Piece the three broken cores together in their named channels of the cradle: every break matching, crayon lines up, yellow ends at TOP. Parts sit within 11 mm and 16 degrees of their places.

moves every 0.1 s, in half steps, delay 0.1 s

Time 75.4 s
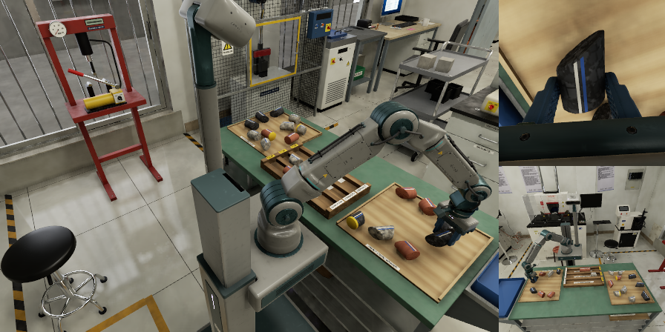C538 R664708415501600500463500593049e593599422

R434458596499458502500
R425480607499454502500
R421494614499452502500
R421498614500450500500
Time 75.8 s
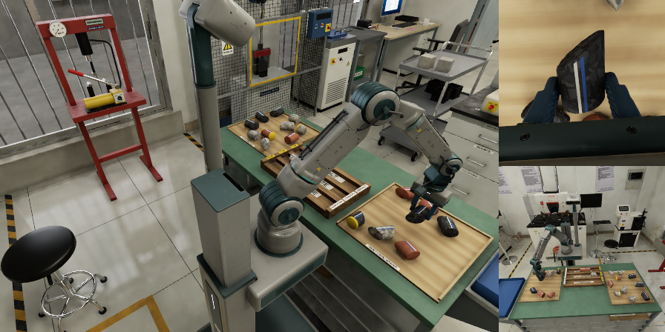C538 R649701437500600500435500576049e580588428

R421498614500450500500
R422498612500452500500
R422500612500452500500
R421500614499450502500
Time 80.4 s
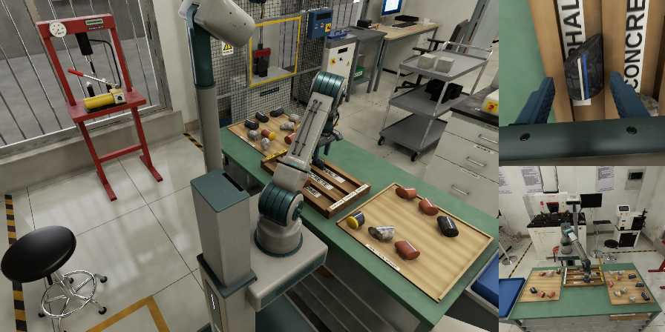C538 R583707533500600500418500442060e559594467

R587492432500514500500
R600500420499518502500
R604502418500520500500
R606502417500520500500
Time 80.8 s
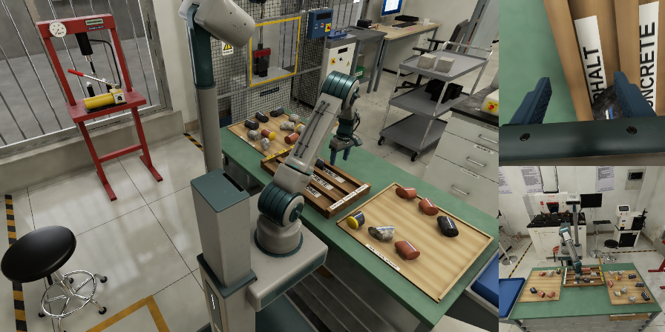C538 R602706518500600500412500453068e565592459

R606500417500518500500
R606502417500518500500
R606502417500520500500
R606502417500520500500
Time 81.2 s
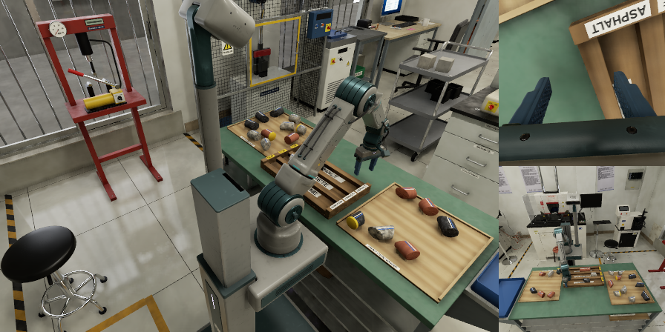C538 R625706499500600501406500466068e574592450

R606502417500520500500
R606502417498520499500
R606502417498518499500
R603504420500518500500
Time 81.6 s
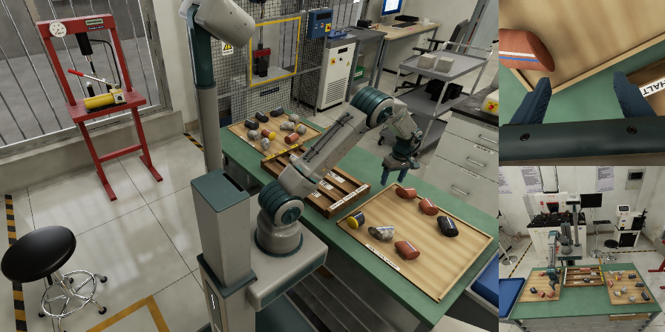C538 R648706481500600500402500480068e585597442

R603504420500520500500
R592504426500518500500
R576502439501514498500
R556500456500510497500
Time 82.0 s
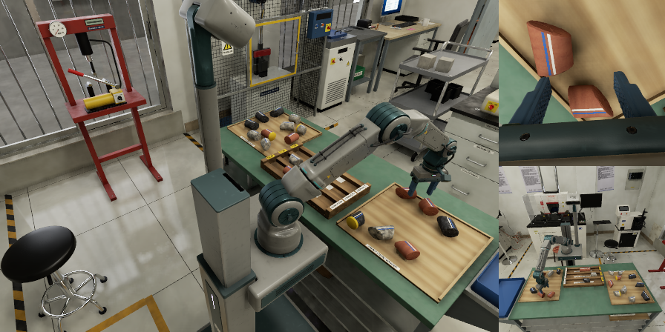C538 R669707464499600500400499493068e596607435

R536500473498506499500
R519502487
R508500494500502500500
hold
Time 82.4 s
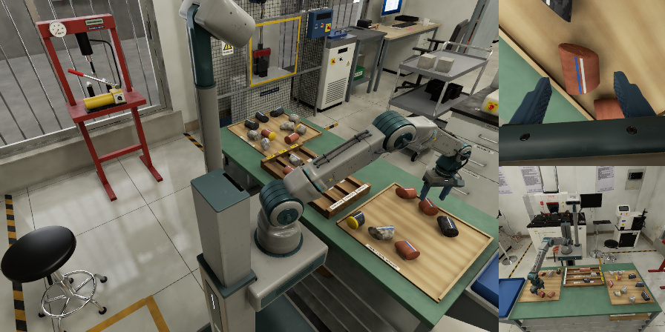C538 R676708459500600500400500497068e600612432

hold
hold
R499508504501498498500
R501518508501496498500
R502530507498496499500
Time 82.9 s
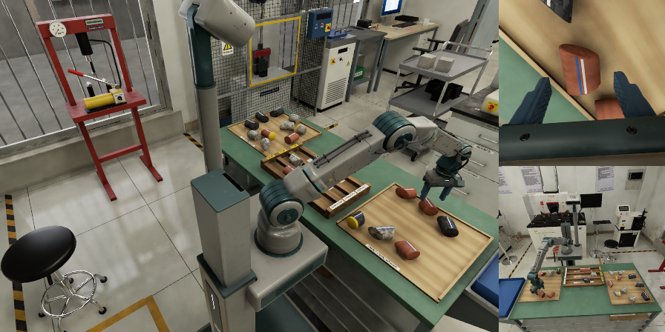C538 R676708459500600500400500497068e600612432

R500538506
R500538503
R500530500
R500520500
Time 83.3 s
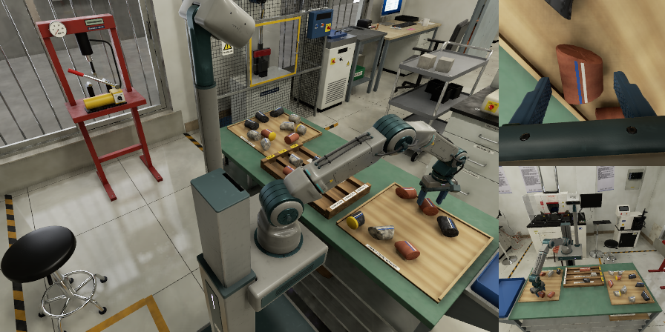C538 R676715461501600500400500495068e602616434

R500512500
R500506500
hold
hold
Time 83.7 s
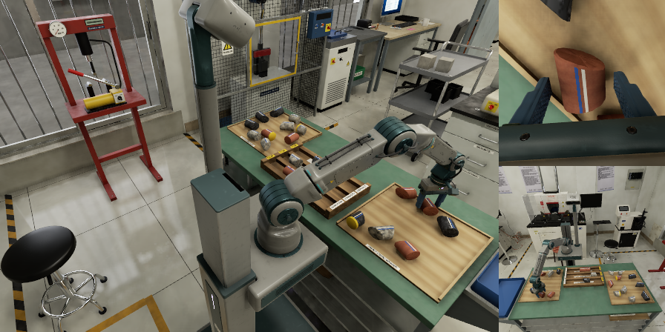C538 R676719461501600500400501495068e603617434

hold
R500500500500500500470
hold
hold
hold
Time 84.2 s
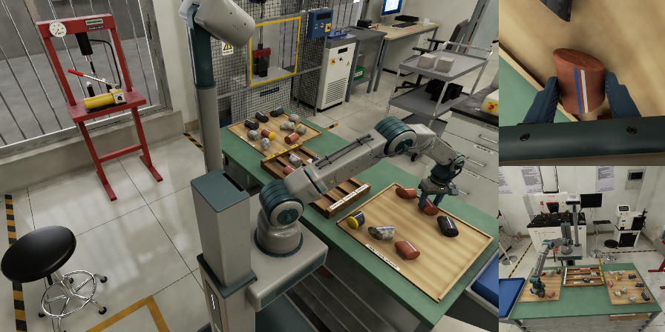C538 R676719461501600500400501496049e603617434

R499492502
R499478502
R489456504500506500500
R471434507500518500500
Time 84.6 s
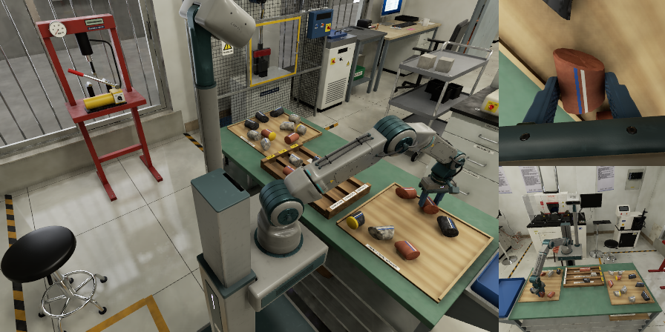C538 R676716461500600500400500496049e602616434

R441426513500536500500e446424514
R411438521502556501500e428414523
R390460527502570501500
R377482529500578500500
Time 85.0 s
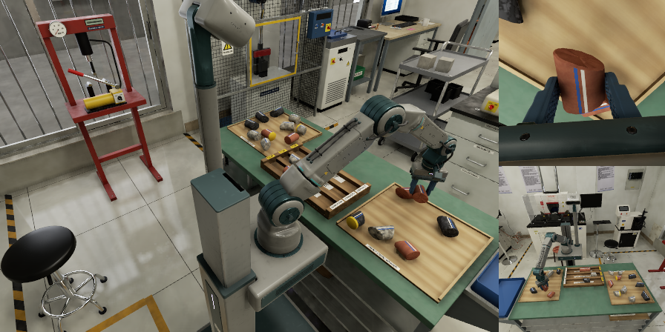C538 R661702464501600500404500529049e591601436

R372494530499584502500
R369498533500584503500
R371498531502584501500
R371498531502584501500
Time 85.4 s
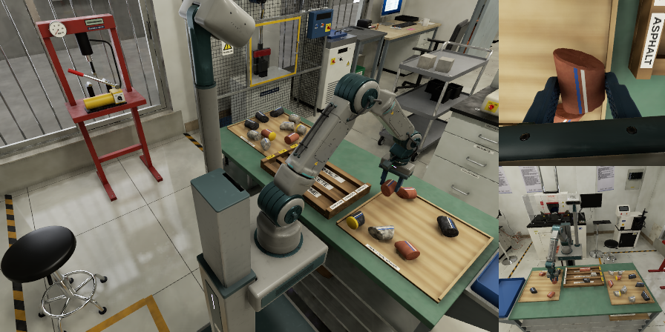C538 R634701471501600500439500579049e572587443

R371498531500584503500
R371500531500584503500
R371500531499584502500
R371500531499586502500
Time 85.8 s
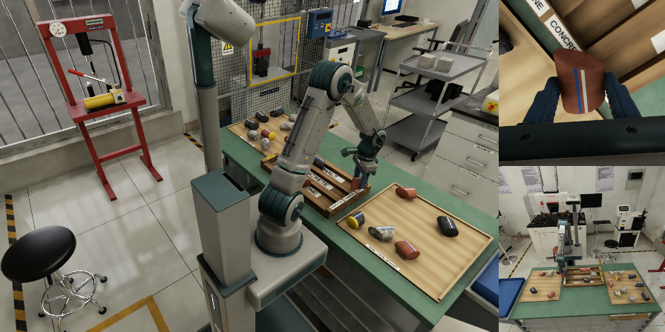C538 R605701478500600500499500600049e554579446

R371500531500584503500
R375498530502582501500
R389498526500574500500
R407498523499562502500
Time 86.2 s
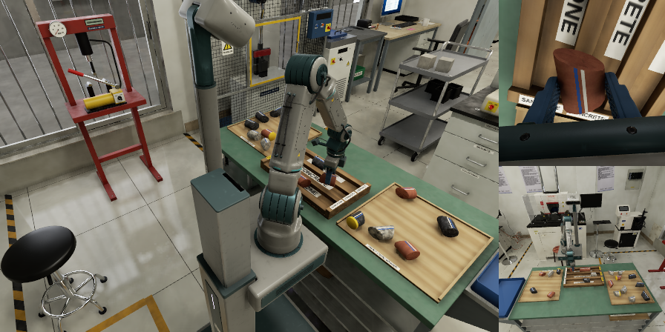C538 R578701485501600500557499582049e537574447

R430500517500546503500
R457500510502530501500
R478498505500516500500e482500503
hold
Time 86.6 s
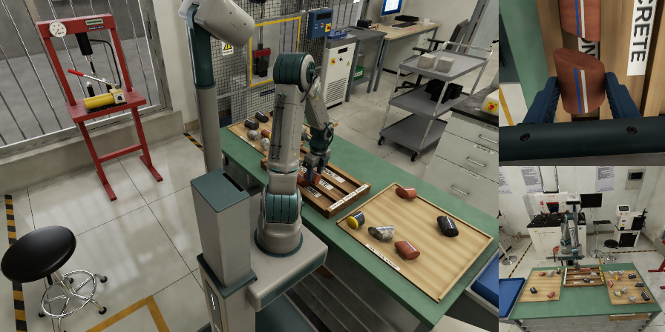C538 R565701488500600501579499561049e528573446

R499498502500502500500
R501498498
hold
R502504501
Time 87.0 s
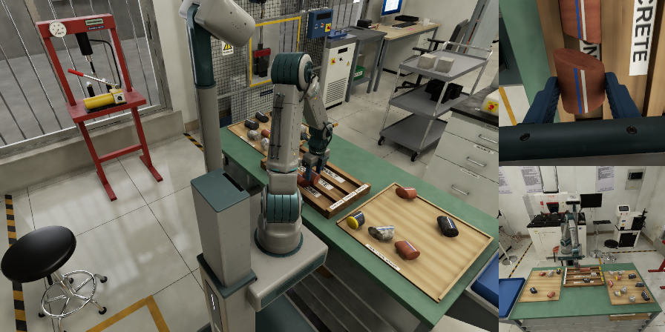C538 R564701488500600500580500559049e527573447

R505512504
R506522505499502502500
R500532506
R499540504500500500500
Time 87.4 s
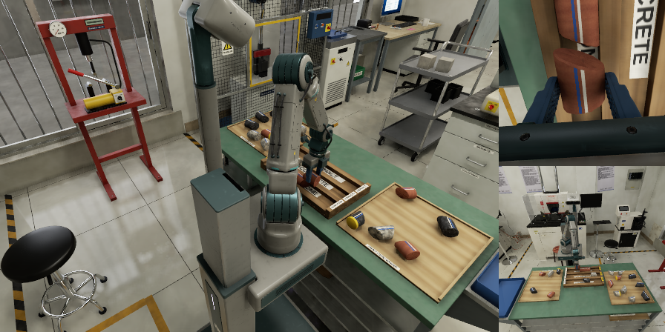C538 R565705489500600500581500559049e528574450

R497542503
R497538503
R497532503
R497524500
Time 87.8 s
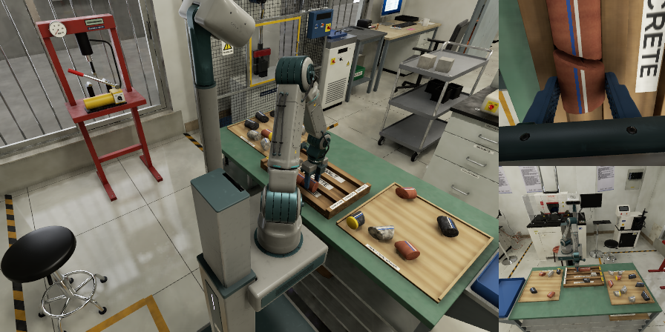C538 R564714490500600500581500559049e530578458

R499516502
R499508502
hold
hold
R500498500
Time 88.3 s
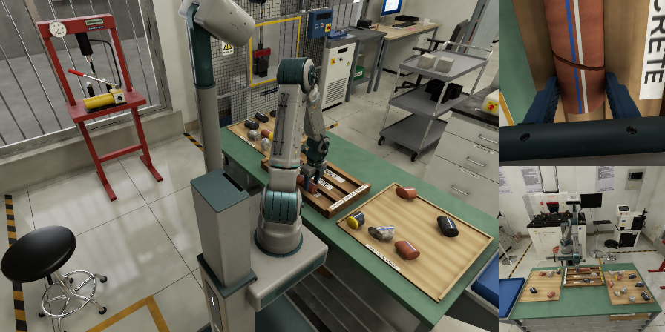C538 R564717490500600500581500559049e532580461

hold
hold
hold
R500500500500500500511
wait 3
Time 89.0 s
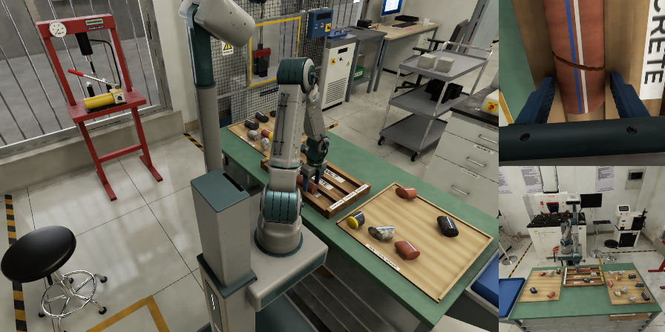C538 R564717490500600500581500559060e532580461

R500496500
R500488500
R504474495500498500500
R510458488500494500500
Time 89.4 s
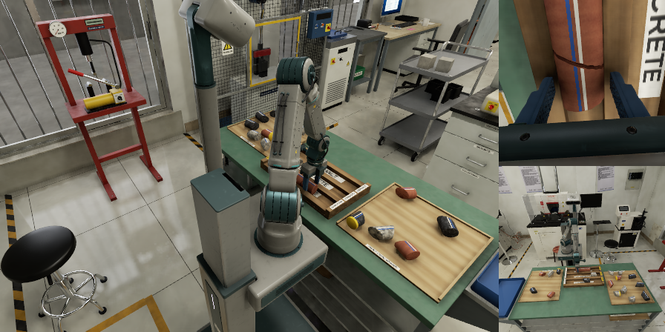C538 R564715490500600500581500559060e531580460

R523452473500488500500
R543464450500478500500
R564480428500468500508
R578494412500460500500
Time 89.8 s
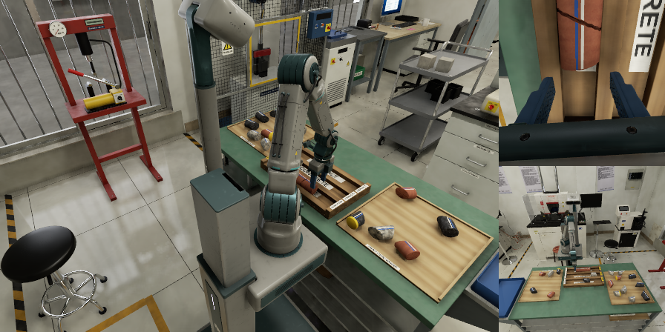C538 R571706482500600500572500569060e532575450

R587500401500456500500
R590504398500454500500
R591504399501452498500
R593504398500452497500
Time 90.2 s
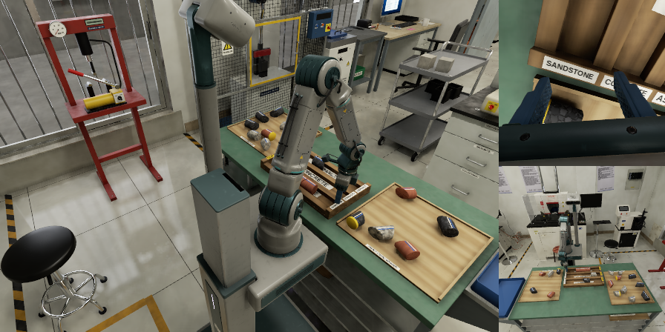C538 R590706461499600501546500589068e544573441

R590504398498452499500
R587506401498454499500
R582506407498458499500
R569506422500464500500
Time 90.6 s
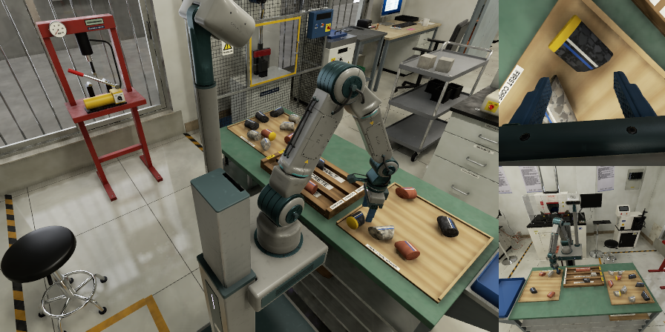C538 R609707439500600501512500599068e557575433

R554504441500472500500
R534502460498482499500
R518500479500490497500
R508500491
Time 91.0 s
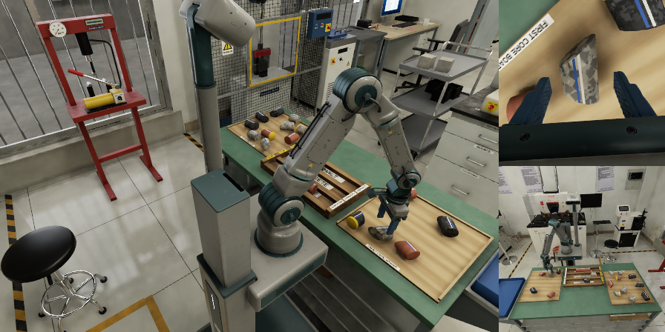C538 R619708427499600500494500600068e566578427

hold
hold
hold
R503508503
R507516504499500502500
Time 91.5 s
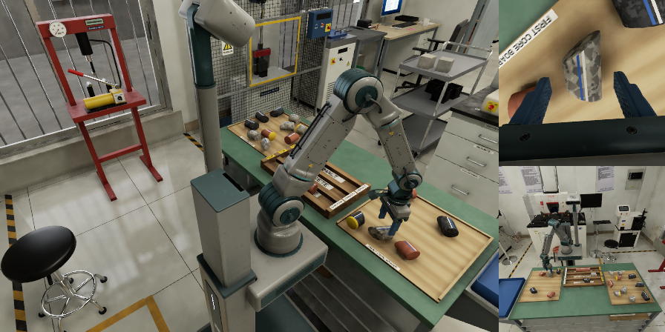C538 R620708426500600501493499600068e566578426

R509526502
R504534501
R500534500
R500528500
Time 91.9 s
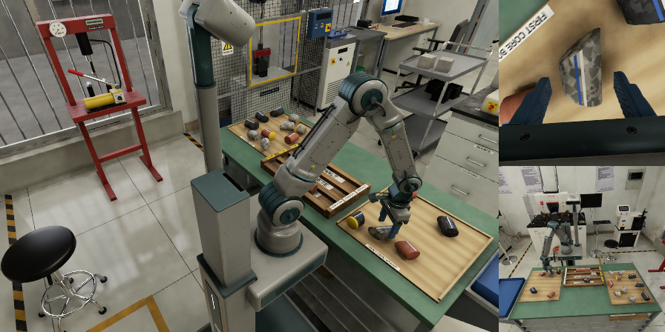C538 R621714427499600500493500600068e571582428

R500518500
R500510500
R500504500
hold
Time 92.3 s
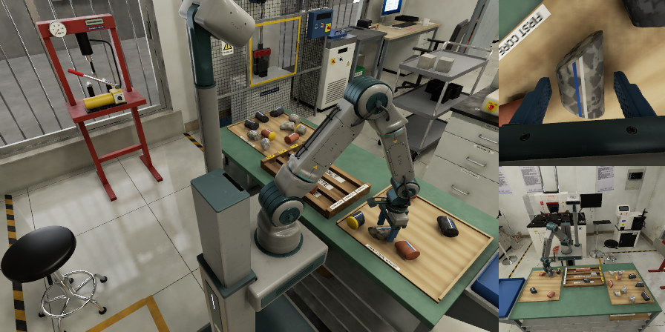C538 R621718427499600500493500600068e575584428

hold
R500500500500500500470
hold
hold
hold
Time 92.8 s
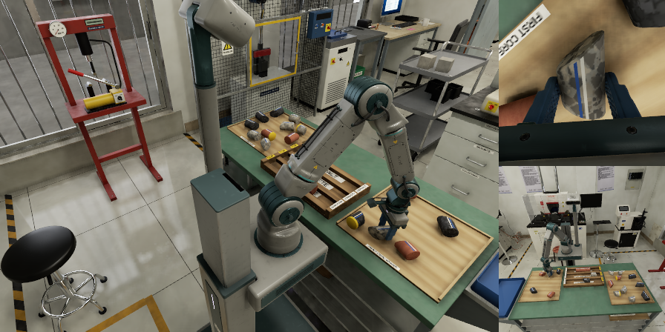C538 R621718427499600500493500600049e575584428

R500498500
R500486500
R500468500
R496444505498502499500
R492428512498506499500
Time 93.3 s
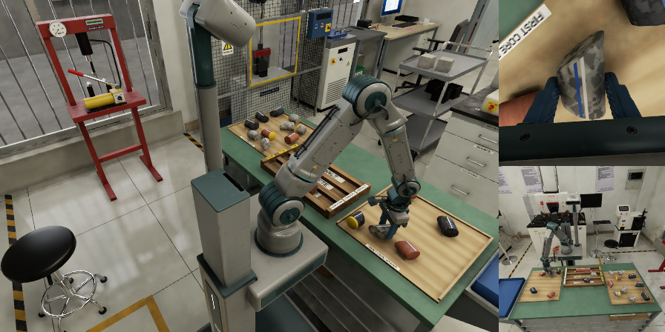C538 R621715427499600500493500600049e572582428

R482432530500514500500
R471450552500524500500
R459472578500534500500
R450488599500544500500
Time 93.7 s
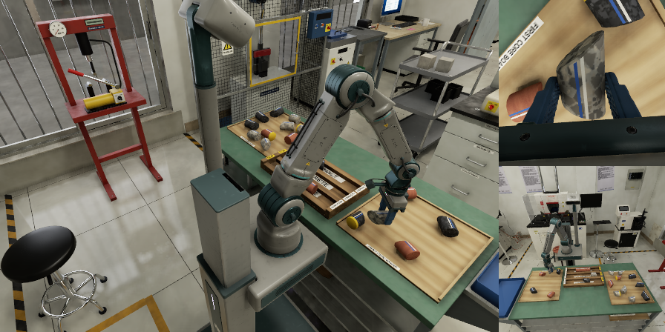C538 R618702433500600500504500600049e560576429

R445496608502548501500
R442498608502550501500
R442498608500550500500
R443498609500550500500
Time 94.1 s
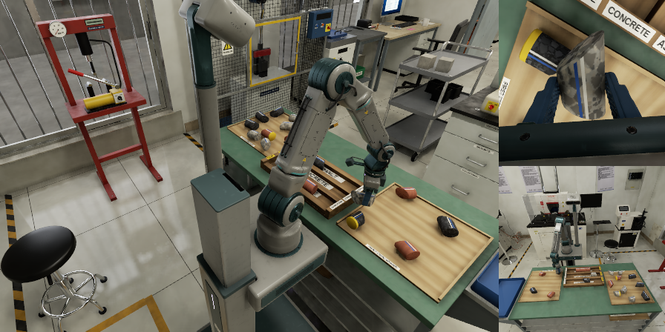C538 R606701456500600500538500593049e551574438

R445498608502548501500
R447500599502546501500
R454498584500540500500
R463498568500532500500
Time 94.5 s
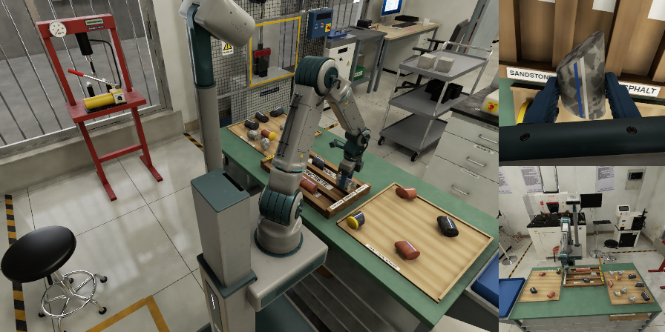C538 R594701479500600500568500573049e543576448

R475498547501522498500
R487498528501514498500
R494498513
R497498503502502501500
